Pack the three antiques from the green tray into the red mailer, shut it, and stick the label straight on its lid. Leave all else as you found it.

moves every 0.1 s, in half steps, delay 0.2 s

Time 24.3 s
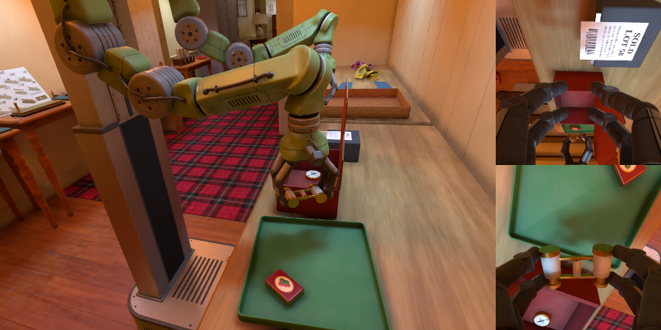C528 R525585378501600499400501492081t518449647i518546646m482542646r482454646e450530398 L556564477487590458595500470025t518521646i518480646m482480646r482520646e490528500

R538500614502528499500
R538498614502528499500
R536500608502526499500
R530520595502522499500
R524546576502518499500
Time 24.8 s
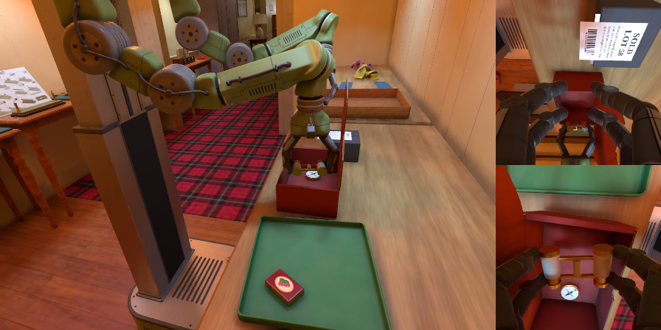C528 R535585408500600499402500519081t518449647i518546646m482542646r482454646e459529407 L557564477487590458595500470025t518521646i518480646m482480646r482520646e490528500

R513570542501512497500
R504584511
R497578499
R496562495
R497542497
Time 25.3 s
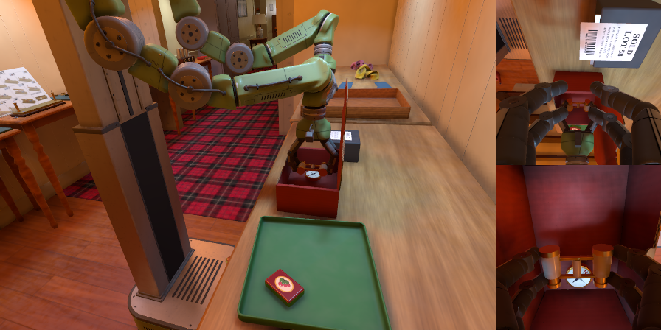C528 R540601422499600499405500530081t518449647i518546646m482542646r482454646e464531411 L557564478487590458595500470025t518521646i518480646m482480646r482520646e490528500

R497526497
R497510499
hold
hold
hold
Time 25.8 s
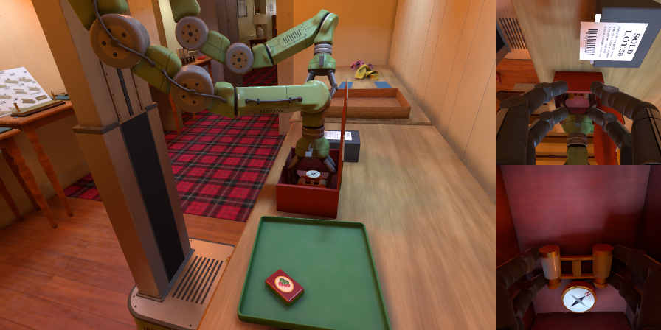C528 R540610422500600499405500530081t518449647i518546646m482542646r482454646e464532411 L557564478487590458595500470025t518521646i518480646m482480646r482520646e490528500

hold
hold
R497498497
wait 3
Rt500505500i500492500m500493500r500507500
Rt500499500i500500501m500499500r500500501
Ri500501500m500501500r500499500
Rt500499500i500501500m500502500r500499500
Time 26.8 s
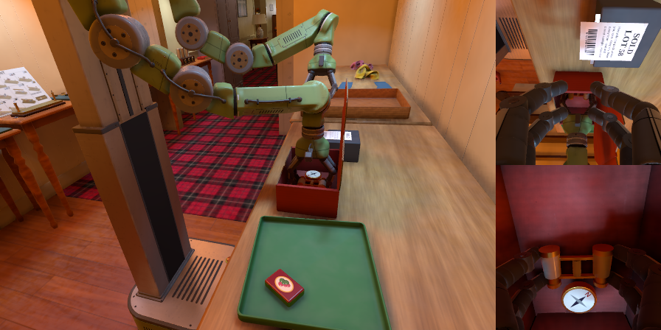C528 R540610422500600499405501530081t518449647i518547646m482542646r482454646e464532411 L557564478487590458595500470025t518521646i518480646m482480646r482520646e490528500

Rt500498500i500502500m500502500r500498500
Rt500497500i500503500m500503500r500497500
Rt500497500i500504500m500508500r500495500
Rt500501500
Rr500498500
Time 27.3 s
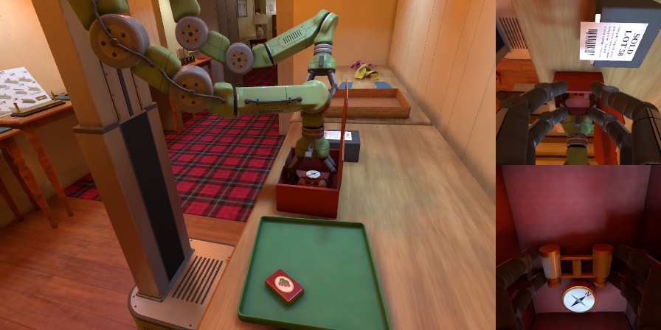C528 R540610422500600499405501530090t518445647i518551647m482547647r482449647e464532411 L557564478487590458595500470025t518521646i518480646m482480646r482520646e490528500

hold
R497492499
R497478499m500501500
R497454499
R497426499
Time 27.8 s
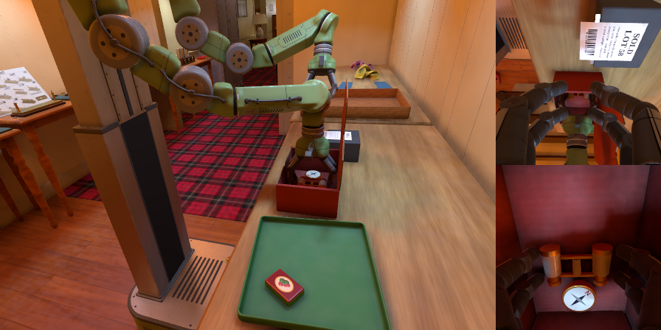C528 R540608422501600500405501530089t518447647i518552647m482552647r482448647e464532411 L557564478487590458595500470025t518521646i518480646m482480646r482520646e490528500

R496404495
R493398490501500502500
R485406478
R476424464
R477450465501500502500
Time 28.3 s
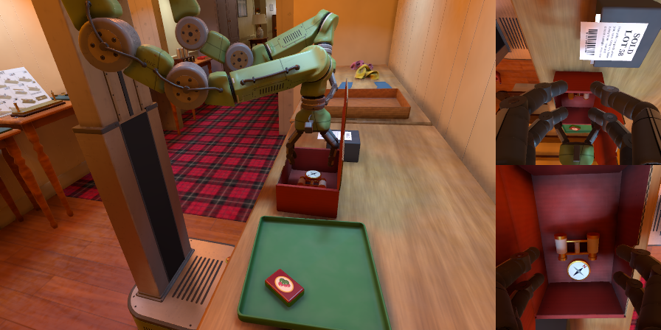C528 R538585419501600500405501530089t518447647i518552647m482552647r482448647e461529409 L557564478487590458595500470025t518521646i518480646m482480646r482520646e490528500

R486478481
hold
hold
hold
hold
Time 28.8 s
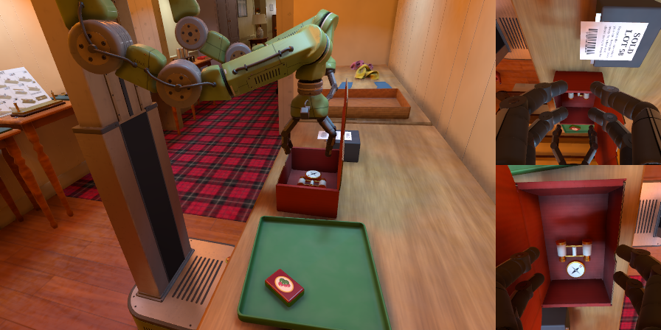C528 R536578415500600500405500530089t518447647i518552647m482552647r482448647e459528408 L557564477487590458595500470025t518521646i518480646m482480646r482520646e490528500

R490502476500492500500t500503500i500498500m500497500r500502500
R482506449500482500500t500509500i500492500m500492500r500508500
R471512421500474500500t500512500i500488500m500488500r500511500
R465516402500466500500i500488500m500488500r500511500
R464516392500462500500t500506500i500495500m500495500r500505500e471498469 Le502502499
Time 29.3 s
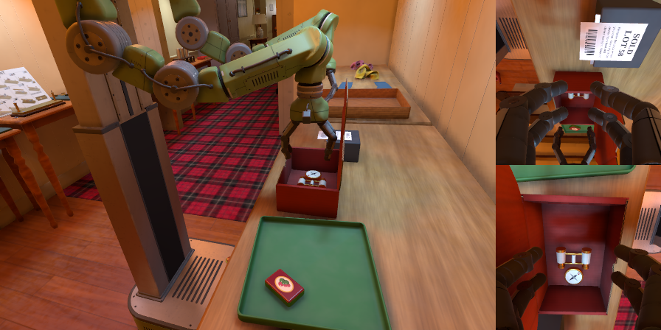C528 R534579408500600500402500522079t518453647i518548647m482547647r482452647e458528406 L557564478487590458595500470025t518521646i518480646m482480646r482520646e490528500

R464516392500462500500t500504500i500495500m500495500r500505500
R462518392500464500500t500503500r500504500
R463518394498464501500t500503499i500494499m500493499r500506499
R465518394498462501500t500501500i500499500m500499500r500502500
R465516394498462501500
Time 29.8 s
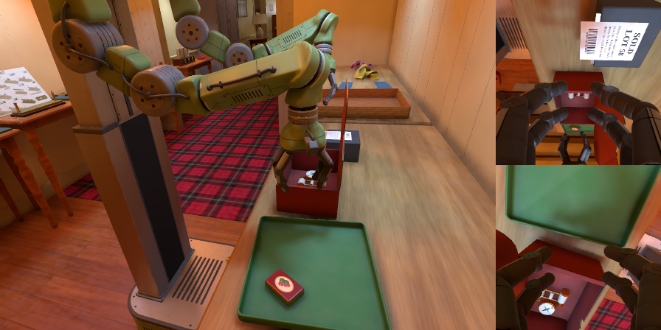C528 R523585376500600501401500484058t518463646i518537647m482536646r482463647e449529396 L557564477487590458595500470025t518521646i518480646m482480646r482520646e490528500

R465516394498462501500
R464516392497462499500
R462516392499462498500
R464516398500464500500
R472512417498470501500
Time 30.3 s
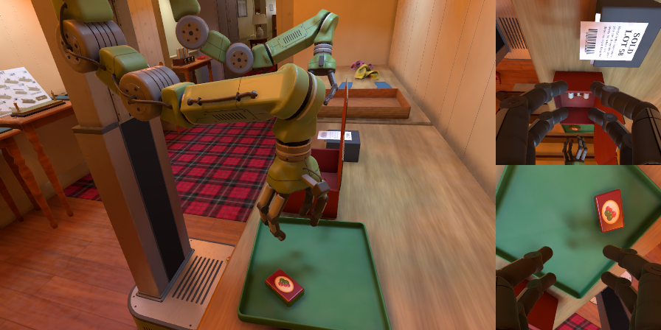C528 R515589350500600501411500454058t518463647i518537647m482537647r482463647e448528389 L557564477487590458595500470025t518521646i518480646m482480646r482520646e490528500

R479508440497478499500
R489502470497488499500
hold
hold
R499498503
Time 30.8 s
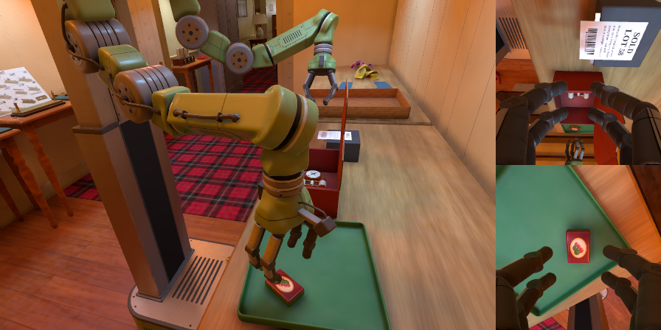C528 R509592333500600500423500437058t518463647i518537647m482537647r482463647e449527382 L557564477487590458595500470025t518521646i518480646m482480646r482520646e490528500

hold
R498500501
hold
R499500503
hold
R499500503
hold
